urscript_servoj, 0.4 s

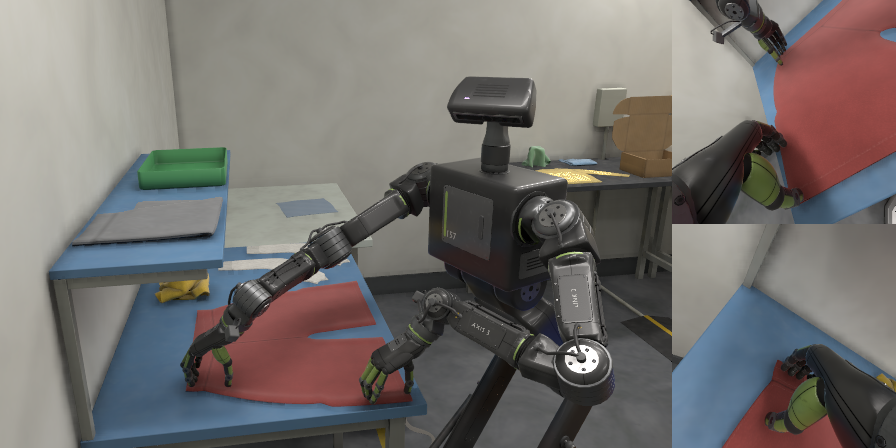R joints 66 5 -59 40 18 -74 71, 692 -148 841, -1 -1 -100, 81 -59 0, 64, tips 15 7 125, 21 86 125, 4 86 125, -12 87 122, -28 89 109. L joints 46 45 -74 131 24 -77 60, 380 93 845, 0 0 -100, -93 36 0, 64, tips 15 -7 125, 21 -86 125, 4 -86 125, -12 -87 122, -28 -89 109. Torso joints 422. Base. Camera 1010 967 1574, -48 -82 -31, -86 51 -1
servoj([1.1480, 0.0790, -1.0328, 0.6944, 0.3220, -1.2910, 1.2307]) # right
rq_move(85) # right
set_thumb([0.015, 0.007, 0.125]) # right
set_index([0.021, 0.086, 0.125]) # right
set_middle([0.004, 0.086, 0.125]) # right
set_ring([-0.012, 0.087, 0.122]) # right
set_little([-0.028, 0.089, 0.109]) # right
servoj([0.8080, 0.7835, -1.2973, 2.2805, 0.4274, -1.3406, 1.0528]) # left
rq_move(84) # left
set_thumb([0.015, -0.007, 0.125]) # left
set_index([0.021, -0.086, 0.125]) # left
set_middle([0.004, -0.086, 0.125]) # left
set_ring([-0.012, -0.087, 0.122]) # left
set_little([-0.028, -0.089, 0.109]) # left
set_torso([0.422])
set_base([0.000, 0.000, 0.0000])

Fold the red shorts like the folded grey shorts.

servoj([1.1463, 0.0719, -1.0336, 0.6744, 0.3191, -1.2743, 1.2305]) # right
rq_move(84) # right
set_thumb([0.015, 0.007, 0.124]) # right
set_middle([0.004, 0.087, 0.125]) # right
servoj([0.8002, 0.7833, -1.3009, 2.2744, 0.4162, -1.3323, 1.0533]) # left
set_base([0.000, 0.000, 0.0001])
